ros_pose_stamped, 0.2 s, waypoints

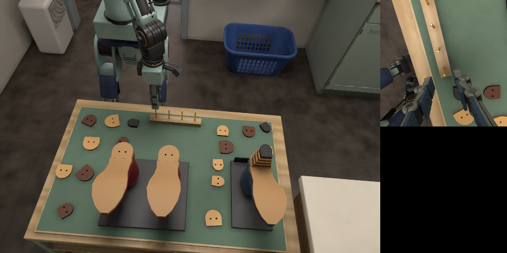R 380 173 139, 0 0 -100, 100 2 0, 36. Base. Camera 1050 302 932, -58 0 -82, -6 100 5
pose: {position: {x: 0.3797, y: 0.1734, z: 0.1394}, orientation: {x: 0.699, y: 0.715, z: 0.000, w: 0.002}}
gripper: {position: 0.0361}
base: {forward: 0.0000, left: 0.0000, turn_left: 0.000}

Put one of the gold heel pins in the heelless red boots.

pose: {position: {x: 0.3800, y: 0.1727, z: 0.1353}, orientation: {x: 0.700, y: 0.714, z: 0.001, w: 0.002}}
gripper: {position: 0.0221}
base: {forward: -0.0002, left: 0.0001, turn_left: 0.000}
